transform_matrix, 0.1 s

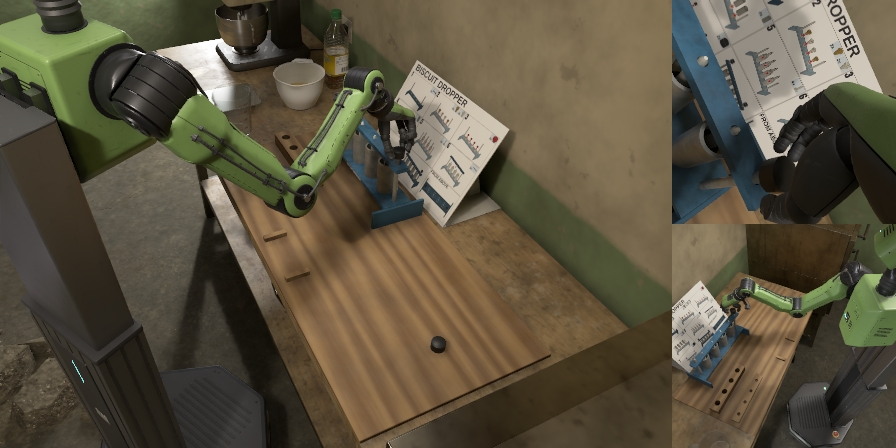R 603 -314 222, -8 -29 -95, 100 -6 -7, 41, tips 15 19 124, 24 75 125, 6 74 125, -10 40 66. Base. Camera -378 -855 969, 60 45 -66, 60 -80 0
matrix: 0.037 0.996 -0.081 0.603 0.954 -0.059 -0.295 -0.314 -0.298 -0.066 -0.952 0.222; gripper: 0.041; thumb: 0.015 0.019 0.124; index: 0.024 0.075 0.125; middle: 0.006 0.074 0.125; ring: -0.010 0.040 0.066
base: 0.000 0.000 0.000

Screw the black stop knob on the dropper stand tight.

matrix: -0.314 0.945 0.089 0.601 0.784 0.311 -0.536 -0.313 -0.535 -0.099 -0.839 0.221; gripper: 0.025; thumb: 0.015 0.027 0.124; index: 0.024 0.069 0.125; middle: 0.006 0.067 0.125; ring: -0.010 0.040 0.065
